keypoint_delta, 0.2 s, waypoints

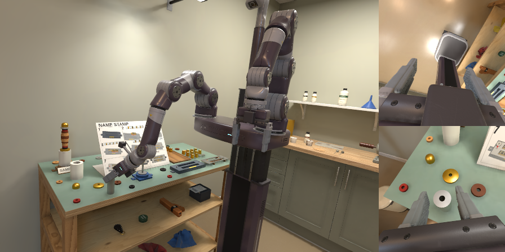R -310 424 900, -71 67 22, 28 -1 96, 52. L 222 170 707, 1 100 1, -81 0 59, 94. Base. Camera 1363, 2 18 98, 100 -10 0

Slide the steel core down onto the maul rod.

R500504500500499500499500500 L500500500 B500500500
